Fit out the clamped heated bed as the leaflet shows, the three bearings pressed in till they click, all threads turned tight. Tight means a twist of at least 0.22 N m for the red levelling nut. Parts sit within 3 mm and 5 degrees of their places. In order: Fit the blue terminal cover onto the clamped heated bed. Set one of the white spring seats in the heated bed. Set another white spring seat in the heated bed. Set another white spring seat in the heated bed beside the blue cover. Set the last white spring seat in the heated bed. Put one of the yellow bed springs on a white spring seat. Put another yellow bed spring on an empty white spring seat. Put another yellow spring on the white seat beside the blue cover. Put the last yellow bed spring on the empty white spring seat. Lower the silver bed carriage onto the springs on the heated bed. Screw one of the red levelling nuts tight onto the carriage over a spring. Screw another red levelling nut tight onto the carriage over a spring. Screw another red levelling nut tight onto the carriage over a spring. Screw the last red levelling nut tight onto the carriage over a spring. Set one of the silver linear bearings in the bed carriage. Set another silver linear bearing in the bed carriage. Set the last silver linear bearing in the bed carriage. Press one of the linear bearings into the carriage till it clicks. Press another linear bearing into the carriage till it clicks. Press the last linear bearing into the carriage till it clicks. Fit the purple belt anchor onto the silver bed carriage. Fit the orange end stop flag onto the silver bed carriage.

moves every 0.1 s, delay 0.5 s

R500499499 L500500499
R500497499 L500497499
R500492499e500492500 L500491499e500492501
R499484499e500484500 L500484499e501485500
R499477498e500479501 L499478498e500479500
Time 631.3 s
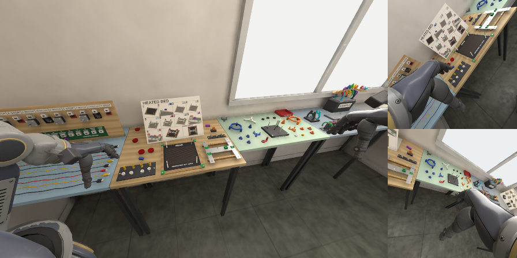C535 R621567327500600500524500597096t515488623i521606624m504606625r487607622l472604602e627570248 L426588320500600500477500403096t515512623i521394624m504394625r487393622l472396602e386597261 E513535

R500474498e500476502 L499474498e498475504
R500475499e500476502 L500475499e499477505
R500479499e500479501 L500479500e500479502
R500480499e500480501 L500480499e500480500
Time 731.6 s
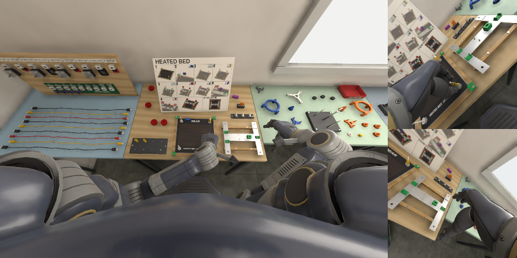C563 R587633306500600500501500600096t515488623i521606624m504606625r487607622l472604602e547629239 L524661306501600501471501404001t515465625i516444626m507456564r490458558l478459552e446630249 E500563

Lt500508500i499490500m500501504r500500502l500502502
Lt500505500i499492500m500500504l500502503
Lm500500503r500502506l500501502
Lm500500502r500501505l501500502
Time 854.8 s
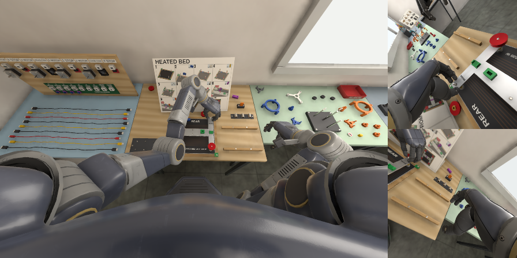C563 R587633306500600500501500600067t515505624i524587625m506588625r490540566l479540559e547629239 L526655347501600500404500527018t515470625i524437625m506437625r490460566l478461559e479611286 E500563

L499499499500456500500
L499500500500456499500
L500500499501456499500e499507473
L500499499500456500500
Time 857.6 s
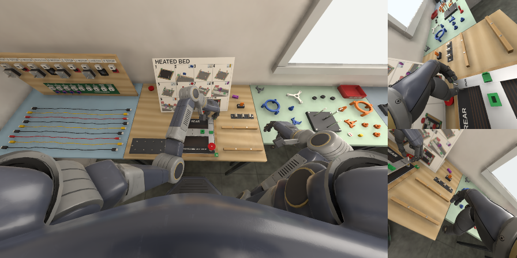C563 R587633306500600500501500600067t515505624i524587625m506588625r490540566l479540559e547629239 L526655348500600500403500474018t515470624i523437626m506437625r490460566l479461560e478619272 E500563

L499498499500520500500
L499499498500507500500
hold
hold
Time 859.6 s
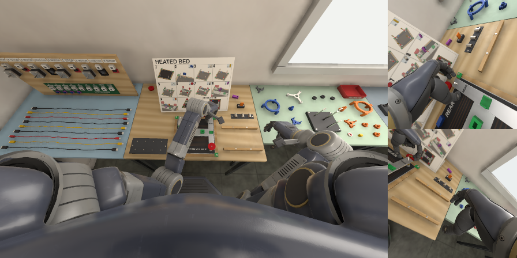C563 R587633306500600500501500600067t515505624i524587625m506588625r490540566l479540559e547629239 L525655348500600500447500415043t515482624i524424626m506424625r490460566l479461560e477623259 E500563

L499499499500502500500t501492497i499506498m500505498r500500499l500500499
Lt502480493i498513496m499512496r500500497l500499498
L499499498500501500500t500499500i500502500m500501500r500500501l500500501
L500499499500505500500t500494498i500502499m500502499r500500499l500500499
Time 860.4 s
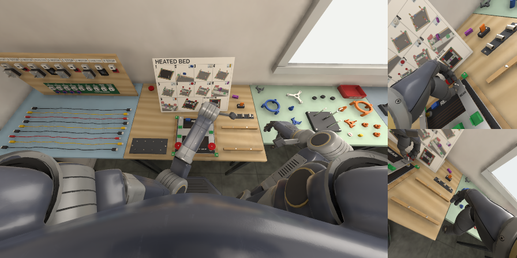C563 R586632306500600500501500600067t515505624i524587625m506588625r490540566l479540559e547629239 L525655348500600500481500402006t516463622i523443624m506441623r490460565l479461558e481622257 E500563

L500499498500548499500e504491528
L500499498500545499500t501498499
L500498499500528499500
hold
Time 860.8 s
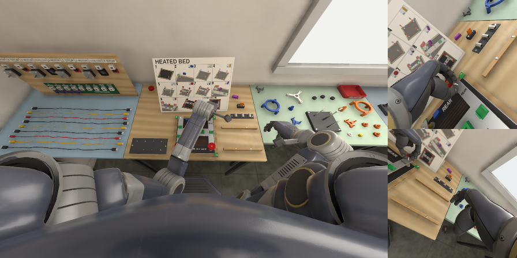C563 R586633306500600500501500600067t515505624i524587625m506588625r490540566l479540559e547629239 L525655348499600500451499413015t515468624i523439625m506438625r490460566l478461559e478623259 E500563

L499500498500502500500
hold
hold
L499499499500514500500
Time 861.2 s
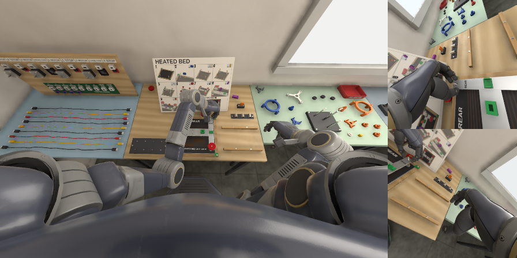C563 R587632306500600500501500600067t515505624i524587625m506588625r490540566l479540559e547629239 L526655348500600500406500466018t515470625i524437626m506437625r490460566l478461559e478620270 E500563

L499500499500529500500
L499499499500535500500
L499499499500533500500
L499499499500520500500
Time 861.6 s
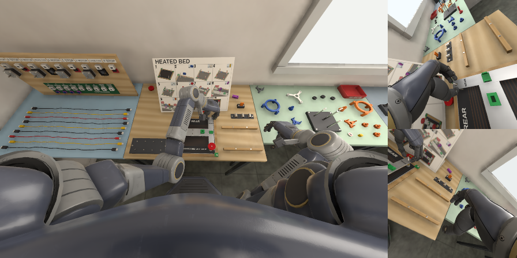C563 R587632306500600500501500600067t515505624i524587625m506588625r490540566l479540559e547629239 L526655348500600500403500475018t515470624i524437626m506437625r490460566l478461559e478619272 E500563

hold
L499499498500501500500
hold
Lt500504500i500495500m500495500
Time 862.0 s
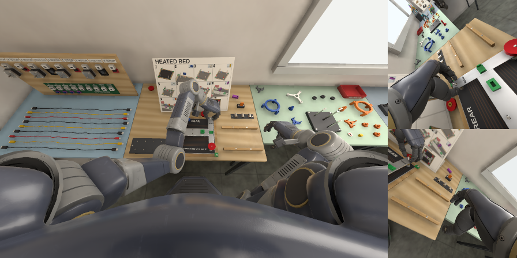C563 R587632306500600500501500600067t515505624i524587625m506588625r490540566l479540559e547629239 L526655347500600500400500510018t515470624i524437626m506437625r490460566l478461559e479614281 E500563

L498500500t500513500i500487500m500487500
L497500500500497500500t500512500
L498499499500481500500
L499499498500464500500e500519466
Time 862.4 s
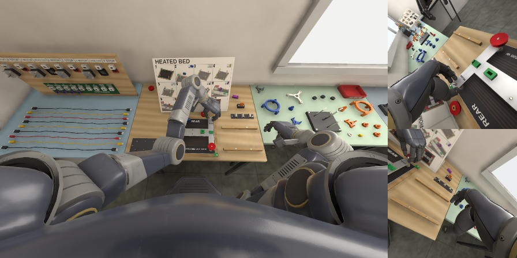C563 R586632306500600500501500600067t515505624i524587625m506588625r490540566l479540559e547629239 L526655347500600500404500528018t515470624i524437626m506437625r490460566l478461559e479611286 E500563

L499499498501457500500
L499499499501457500500
L499499499500457499500
L499500499500456499500
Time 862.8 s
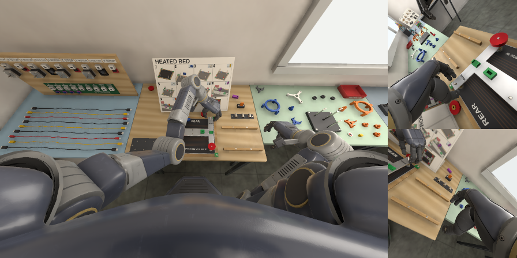C563 R586632306500600500501500600067t515505624i524587625m506588625r490540566l479540559e547629239 L525655348500600500404500527034t515477624i524429626m506428625r490460566l478461559e479611286 E500563

L500500500500456500500e500507474
L500499499500456500500
L500499499500456500500
L500499499500459500500t500496500i500505500m500504500
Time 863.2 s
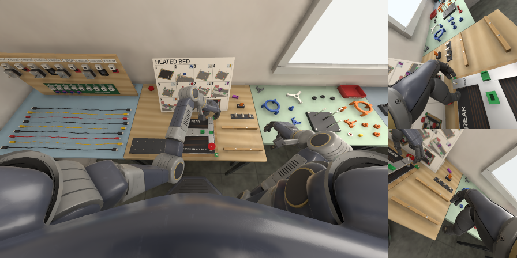C563 R587633306500600500501500600067t515505624i524587625m506588625r490540566l479540559e547629239 L525655348499600500406499467043t515483624i524424626m506424625r490460566l478461559e478620271 E500563

L500499500501475500500t500488500i500513500m500512500
L500500501t500488500m500512500
L499500501499500500500t500491500i500507500m500505500
Lt500497500m500503500
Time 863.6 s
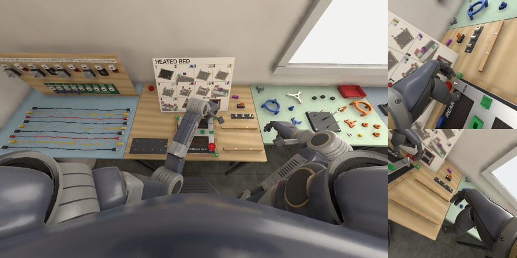C563 R587633306500600500501500600067t515505624i524587625m506588625r490540566l479540559e547629239 L525655348500600500447500415043t515483624i524424626m506424625r490460566l478461559e477623259 E500563

L499500499500501500500i500502499m500502499
L500499498500502500500t500493498i499505498m500506498r500500498l501500499
L500499498500502500500t500498499i500502499m500502499r500500499l501500500
L499499499500505500500t500493498i499503499m500503499r500500498l500500499
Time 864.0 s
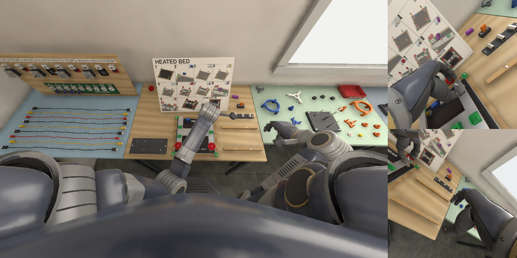C563 R586633306500600500501500600067t515505624i524587625m506588625r490540566l479540559e547629239 L525655348500600501483501402024t515473624i524435626m506434626r490460566l478461559e480622257 E500563

L499500499500521500500t500503501i500497501m500498501r500500501l500500501
L499500499500538500500e492502508
L499500499500546500500
L500499499500548499500
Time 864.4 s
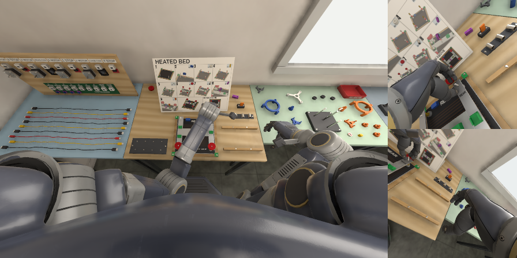C563 R586633306500600500501500600067t515505624i524587625m506588625r490540566l479540559e547629239 L525655348500600500481500402015t515469624i524439625m506438625r490460566l479461559e480622257 E500563

L500499499500549499500
L500499499500545499500
L499499499501528500500
L499499499501510500500
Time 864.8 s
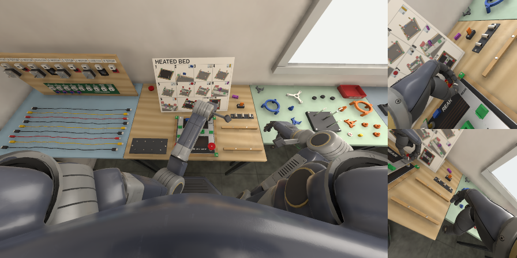C563 R586633306500600500501500600067t515505624i524587625m506588625r490540566l479540559e547629239 L525655348499600499451499413014t515467624i523438625m506438625r490460566l479461559e478623259 E500563

L499499498
hold
L499500499500502500500
L499500499500515500500
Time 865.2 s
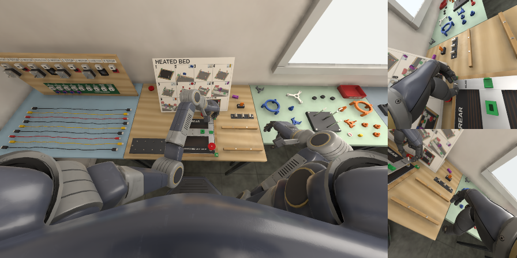C563 R587633306500600500501500600067t515505624i524587625m506588625r490540566l479540559e547629239 L526655348500600500406500466017t515469624i523437625m506438625r490460566l479461560e478620271 E500563

L499499499500528500500e506486525
L499499499500534500500
L500499499500532500500
L499499499500520500500
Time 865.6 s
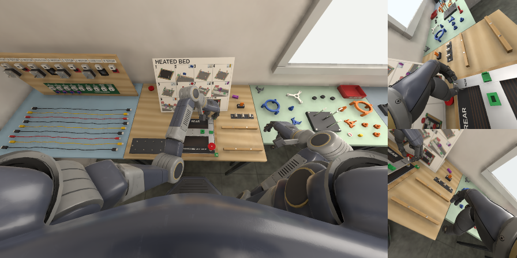C563 R587633306500600500501500600067t515505624i524587625m506588625r490540566l479540559e547629239 L526655348500600501403500474017t515469624i523437625m506438625r490460566l479461560e478619273 E500563

hold
L499499498500501500500
hold
Lt500505500i500495500m500495500
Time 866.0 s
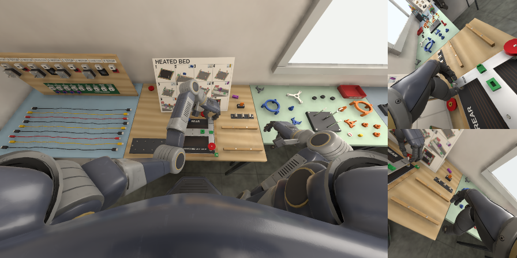C563 R587633306500600500501500600067t515505624i524587625m506588625r490540566l479540559e547629239 L526655347500600500400500510017t515469624i523437625m506437625r490460566l479461560e479614281 E500563

L498500500t500513500i500487500m500486500
L497500500500497500500
L498500499500481500500m500492500
L499499499500465500500t500503500
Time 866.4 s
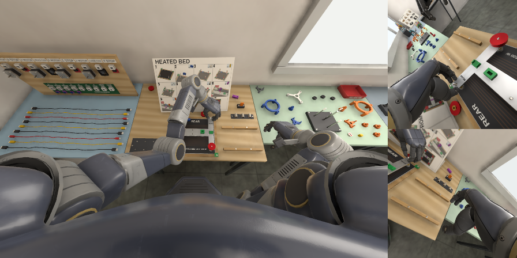C563 R586633306500600500501500600067t515505624i524587625m506588625r490540566l479540559e547629239 L526655347500600500404500528017t515469624i523437625m506437625r490460566l479461560e480611286 E500563

L499499498500457500500
L499499498500456500500e497518462
L499499499501456499500
L499499500501456500500
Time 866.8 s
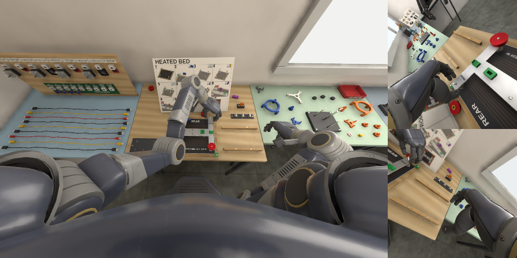C563 R586633306500600500501500600067t515505624i524587625m506588625r490540566l479540559e547629239 L525655348500600500403500526038t515479624i523427625m506426625r490460566l479461560e479611286 E500563

L499499499500456500500
L500499499500456499500e505502480
L500500499500456499500
L500500499500460500500t500495500i500504500m500504500
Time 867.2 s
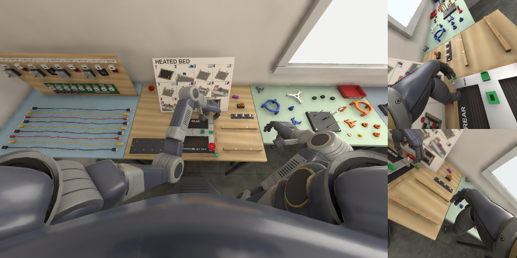C563 R587633306500600500501500600067t515505624i524587625m506588625r490540566l479540559e547629239 L525655347500600500406499467043t515482624i523424625m506424625r490460566l479461560e478620271 E500563

L500499500500476500500t500488500i500511500m500512500
L500499501500492500500t500488500i500511500
Lt500496500i500502500m500502500
L499500500500501500500t501482495i499508498m500507497r500500498l500500498
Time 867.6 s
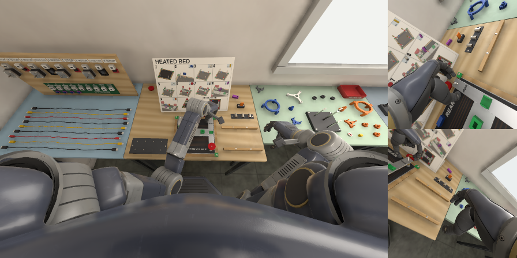C563 R587633306500600500501500600067t515505624i524587625m506588625r490540566l479540559e547629239 L525655348500600500440500420043t515482624i523424625m506424625r490460566l479461560e477623259 E500563

L500500499500502500500t500499500i500502500m500502500r499500500l500501500
L500499499500502500500t501486495i499509497m500509497r500500499l500500499
L499499499t503476489i499513495m499513495r500500497l501500498
L499499499500505500500t503473487i498515495m499514494
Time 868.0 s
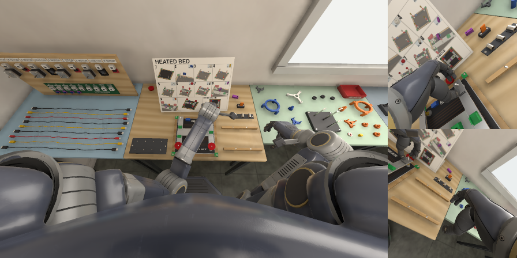C563 R586633306500600500501500600067t515505624i524587625m506588625r490540566l479540559e547629239 L525655348500600500483500402024t515473624i523433625m506434625r490460566l479461560e480622257 E500563

L500499500500521500500t503481492i499507499m500507498r500500497l501499497
L500498502500538500500t500513504i502489504m501488505r500500502l500500502
L500498503500547499500t500516505i502487504m501488506r500499503
L500499502500549499500t500517504i502487503r500499503
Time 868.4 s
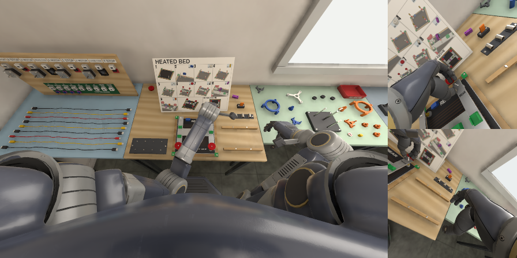C563 R586633306500600500501500600067t515505624i524587625m506588625r490540566l479540559e547629239 L525655348500600500481500402011t515464622i523439624m506438624r490460565l478461559e480622257 E500563

L500500499501549500500t500506501i500498500r500500502l500500502e504491527
L500499498501545499500t500499500l500500501
L500497498500528499500t500496500i500503500
L499498499500510499500t500497500i500502500
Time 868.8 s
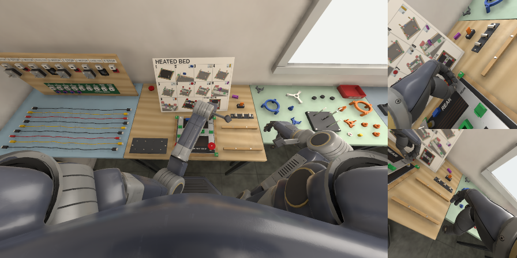C563 R587632306500600500501500600067t515505624i524587625m506588625r490540566l479540559e547629240 L525655348499600499452499412000t515459621i522445623m506447621r490460562l479460556e478623260 E500563

hold
hold
L497500499t500503500i500497500m500496500
L497500498500496500500t500511500i500488500m500488500
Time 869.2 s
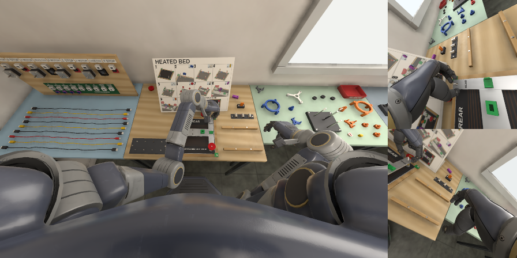C563 R586633306500600500501500600067t515505624i524587625m506588625r490540566l479540559e547629239 L526655348499600500406500466021t515472625i524435625m507437626r490460566l479461560e478620270 E500563

L498499498500479500500t500512500i500487500m500487500
L499499499500461500500i500491500
L499499499500453500500
L499499498500452500500
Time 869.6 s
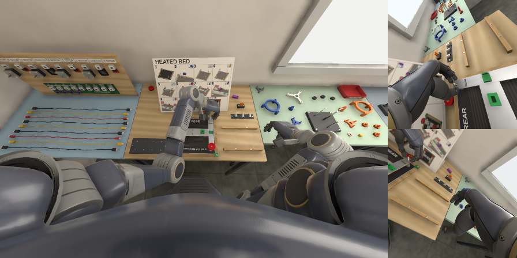C563 R587633306500600500501500600067t515505624i524587625m506588625r490540566l479540559e547629239 L526655348500600500403500474017t515470625i524437625m507437626r490460566l479461560e478619272 E500563

L500499499500452500500e509500480
L500499500501455500500t500493500i500505500m500505500
L500499501501472500500t500487500i500512500m500513500
L500499501t500494500i500509500m500510500
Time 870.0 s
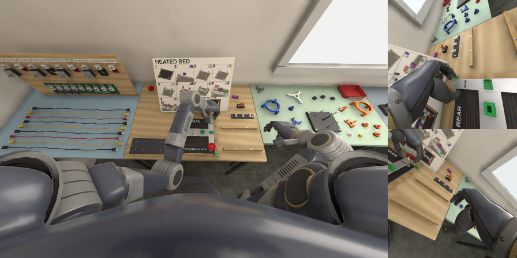C563 R586633306500600500501500600067t515505624i524587625m506588625r490540566l479540559e547629239 L525655347500600500416500446041t515481625i524425625m507425626r490460566l479461560e477622265 E500563

L499500500500500500500t501487497i499506499m499506498r500500499l500500499
Lt500497500i500504500m500503500r499500500l501500500
L499500499500502500500t501488497i499507499m500506498r500500499l500500499
Lt502479491i498512496m500512495r500500497l500500497
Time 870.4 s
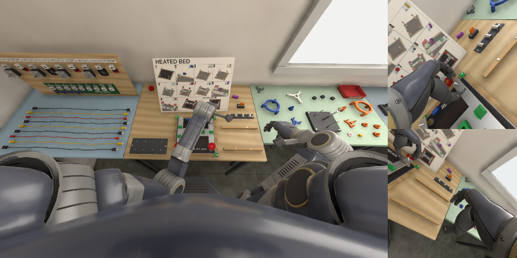C563 R587633306500600500501500600067t515505624i524587625m506588625r490540566l479540559e547629239 L525655348500600500472500404041t515481625i524425626m507425626r490460566l479461560e479623257 E500563

L500499499500501500500t499503500i500499500m500500501r500500501l500500501
L500498500500504500500t499509503
L500498501500516500500t499511504m500494503r500500502l500500502
L499500500500529500500t500505502
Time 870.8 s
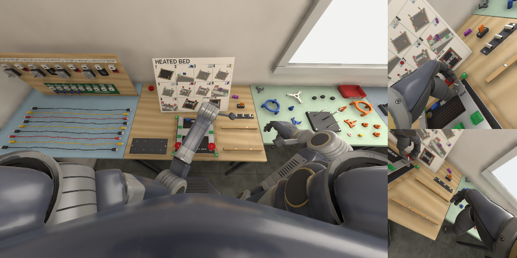C563 R586633306500600500501500600067t515505624i524587625m506588625r490540566l479540559e547629239 L525655348500600500479500402017t516467624i523435625m506435625r490460566l479461559e480622257 E500563

L499500499500535500500t501500500
L499499498500533500500t500498499l501500500
L500499498501521499500
L500499499
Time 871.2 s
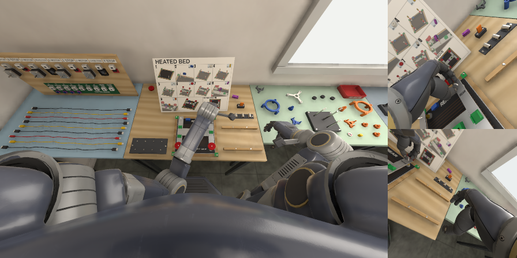C563 R586633306500600500501500600067t515505624i524587625m506588625r490540566l479540559e547629239 L525655348500600500475500403012t515466623i523439625m506439625r490460566l479461559e480622257 E500563

L499499499500501500500
L499499499
L499500499500503500500
L499500499500517500500
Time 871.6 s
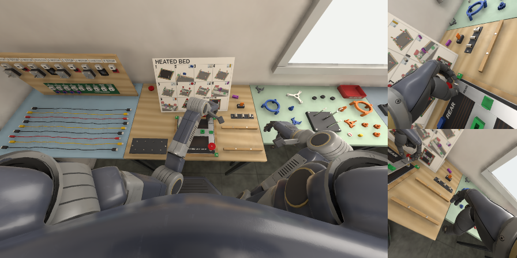C563 R587633306500600500501500600067t515505624i524587625m506588625r490540566l479540559e547629239 L525655348499600500434500425018t515470625i523437625m506437625r490460566l478461560e477623262 E500563

L499500499500532500500e506492520
L500500499500539500500
L500499499500538500500
L499499499500523500500
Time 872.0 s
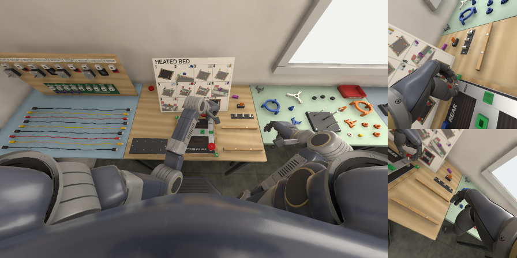C563 R586633306500600500501500600067t515505624i524587625m506588625r490540566l479540559e547629239 L525655348500600500429500430017t515469624i523437625m506437625r490460566l479461560e476623262 E500563

L499499499500508500500
L499499498
hold
L499500499500502500500
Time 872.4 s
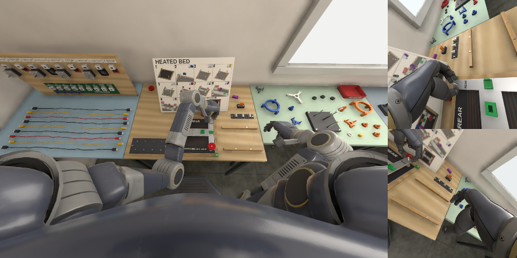C563 R587633306500600500501500600067t515505624i524587625m506588625r490540566l479540559e547629239 L526655348500600500407500464017t515469624i523437625m506437625r490460566l479461560e478620270 E500563

L499500499500512500500
L499499499500523500500
L499499499500527500500
L499499499500526500500
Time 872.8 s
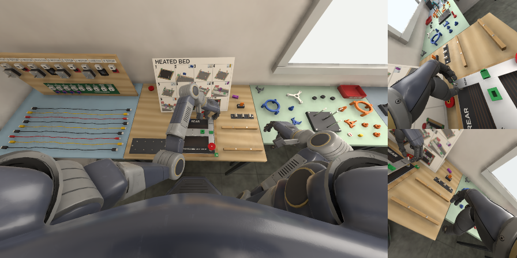C563 R586633306500600500501500600067t515505624i524587625m506588625r490540566l479540559e547629239 L526655348500600500401500484017t515469624i523437625m506437625r490460566l479461560e479618275 E500563

L499499499500517500500
hold
hold
L499491500
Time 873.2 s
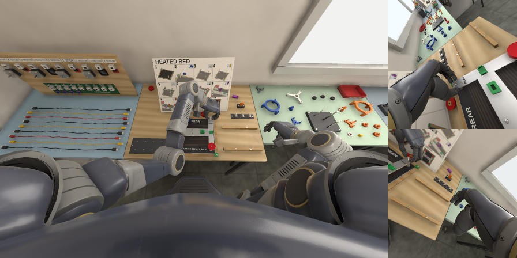C563 R587633306500600500501500600067t515505624i524587625m506588625r490540566l479540559e547629239 L526655348500600500400500502017t515469624i523437625m506437625r490460566l479461560e479615280 E500563

L498483501501499500500
L496485504504497499500
L495492504506496499500
L494497506508495499500
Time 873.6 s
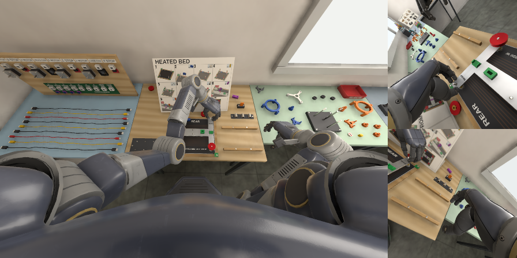C563 R586633306500600500501500600067t515505624i524587625m506588625r490540566l479540559e547629238 L525655347500600500404500528017t515469624i523437625m506437625r490460566l479461560e479611286 E500563

L493498507508494498500
L492499508508494498500
L492499509509495499500
L493499508508495499500
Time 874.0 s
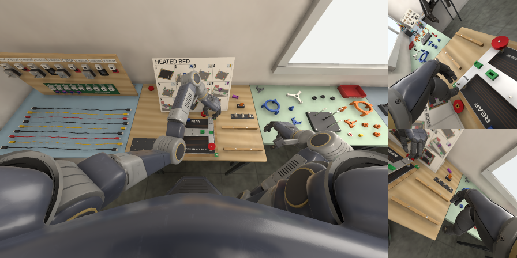C563 R586633306500600500501500600067t515505624i524587625m506588625r490540566l479540559e547629239 L525650349500600503403500526017t515469624i523437625m506437625r490460566l479461560e479611286 E500563

L493499508508495498500e499506491
L494499507508495498500
L495499505506496499500
L496499503503498500500
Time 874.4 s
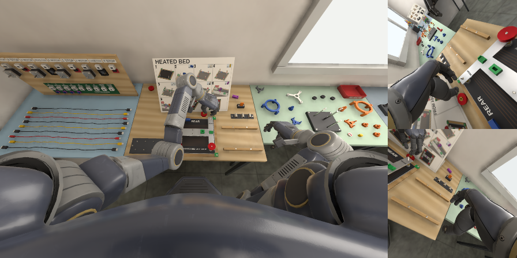C563 R586633306500600500501500600067t515505624i524587625m506588625r490540566l479540559e547629239 L522649353502599514402499517017t515469624i523437625m506437625r490460566l479461560e478615282 E500563

L498499501501499500500
hold
hold
hold
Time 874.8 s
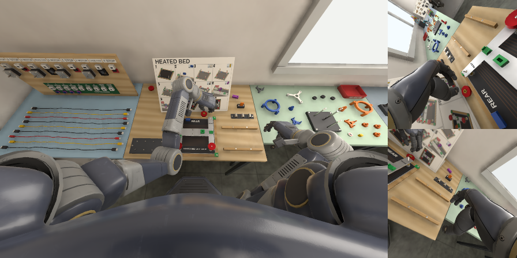C563 R586632306500600500501500600067t515505624i524587625m506588625r490540566l479540559e547629239 L520649357503596527400500510017t515469624i523437625m506437625r490460566l479461560e476617278 E500563

Lt500505501i500494502m500503498
Lt500518503i498480503m499514485
Lt500532501i498467501m499520467
Lt500535498i494466497m499512460
Lt500526496i494478495m501505470
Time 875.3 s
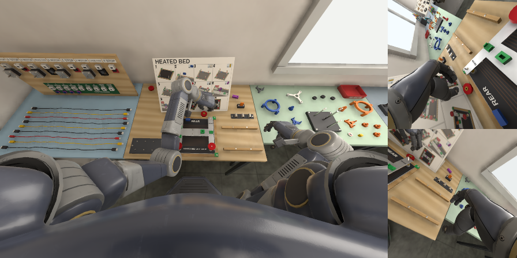C563 R587632306500600500501500600067t515505624i524587625m506588625r490540566l479540559e547629239 L519649358502596529400500507017t515469624i523437625m506437625r490460566l479461560e476618277 E500563

Li494491497
Lm501501494
Li499497499m500499495
hold
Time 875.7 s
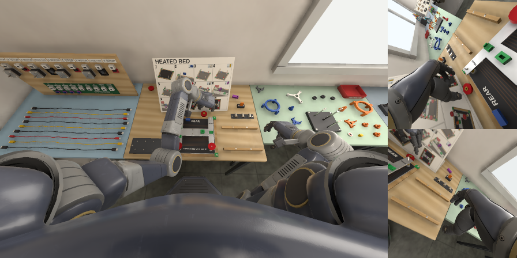C563 R587632306500600500501500600067t515505624i524587625m506588625r490540566l479540559e547629239 L519649358502596529400500507045t515493627i522409628m505456600r490460566l479461560e476618277 E500563

L499500499t500492501i500504501
L499503500t500484502i500511502
L498505502t500485501i500511501
L497506504t500488500i500513500
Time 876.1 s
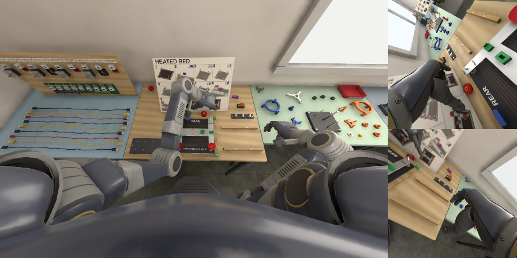C563 R587632306500600500501500600067t515505624i524587625m506588625r490540566l479540559e547629239 L519649358502596529400500507071t515512623i515395624m506457577r490460566l479461560e476618277 E500563

L497506504t500490500i500511500
L497506503t500494500i500512500
L497506503t500494500i500505500
L498507503t500501500i499500500
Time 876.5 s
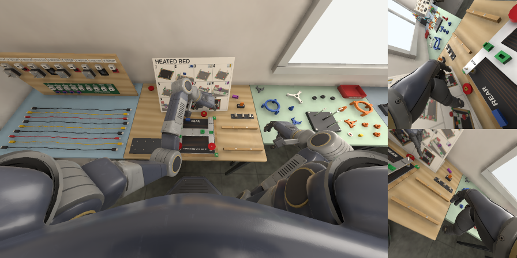C563 R587632306500600500501500600067t515505624i524587625m506588625r490540566l479540559e547629239 L519650359502596529400500507056t515501625i515403626m506456574r490460566l479461560e476618277 E500563

L498507503t501490499i501510499m500501499r500500499l500500499
L498507502t500499500i500502500m500501500r500499500l500500499
L498506502t501491499i501510499m500500499r500500499
L499507501t500503500i500496500m500500501r500500501l500500501
